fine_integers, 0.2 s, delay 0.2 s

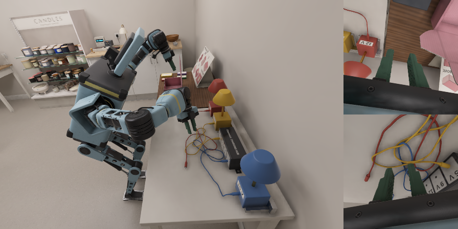R 554 -255 896, 20 -30 -93, 83 56 -1, 26. L 482 170 1102, 36 0 -93, 0 100 1, 26. Base. Camera 488 -927 1484, -4 82 -57, 100 -1 -9
55384,-25469,89561,13138,24823,-2518,2595,48231,17047,110245,57,27787,75,2594,0,0,0

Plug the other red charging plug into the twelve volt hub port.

52377,-34914,88092,16947,22721,-3257,2595,48229,17042,110240,56,27790,87,2594,-4,-1,-1
